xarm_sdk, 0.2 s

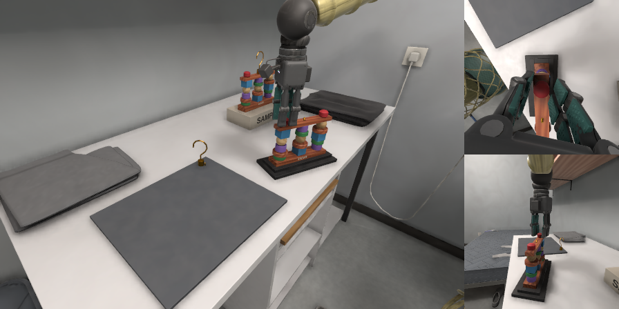R 640 -206 947, -1 0 -100, 61 -80 0, 37. Camera 457 412 1204, 41 -75 -52, -87 -49 1
arm.set_servo_cartesian([640.3, -206.5, 947.2, -179.8, 0.4, 37.3])
arm.set_gripper_position(280)

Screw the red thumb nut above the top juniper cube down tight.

arm.set_servo_cartesian([640.6, -206.1, 947.6, -179.6, -0.1, 63.3])
arm.set_gripper_position(276)
